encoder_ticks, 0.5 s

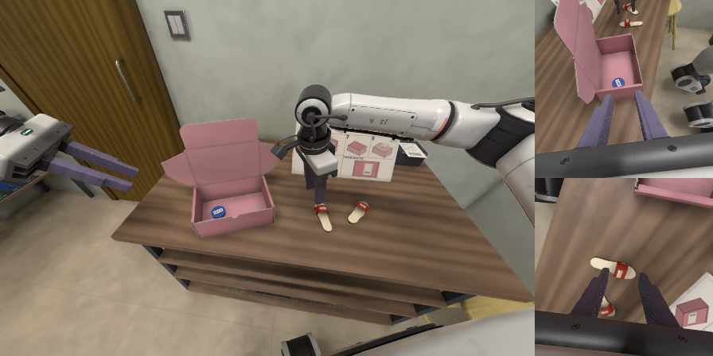R joints 94 42 -91 103 -93 101 -31, 458 -235 784, 1 -21 -98, 100 3 0, 49. L joints 101 59 -94 83 -44 78 -69, 502 212 898, 0 -71 -71, -100 0 0, 36. Torso joints 192. Base. Head -14 43. Camera 151 -20 1166, 71 -17 -68, -24 -97 0
3112,2528,1016,3221,986,3200,1694,49,3199,2724,974,2997,1553,2932,1266,36,192,0,0,2048,1893,2537

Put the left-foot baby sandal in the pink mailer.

3109,2558,1018,3220,992,3205,1729,49,3199,2723,974,2997,1552,2932,1267,36,192,0,0,2048,1894,2537
